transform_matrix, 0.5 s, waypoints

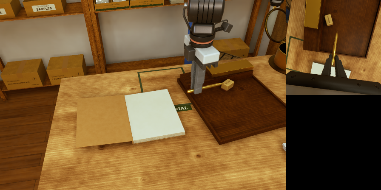R 744 172 83, -2 1 -100, 59 81 0, 13. Camera 1325 421 587, -58 -48 -65, -61 79 -4
matrix: -0.805 0.593 -0.016 0.744 0.593 0.805 0.010 0.172 0.019 -0.001 -1.000 0.083; gripper: 0.013

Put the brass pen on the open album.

matrix: -0.746 0.666 -0.008 0.883 0.666 0.746 0.001 0.082 0.007 -0.005 -1.000 0.076; gripper: 0.000
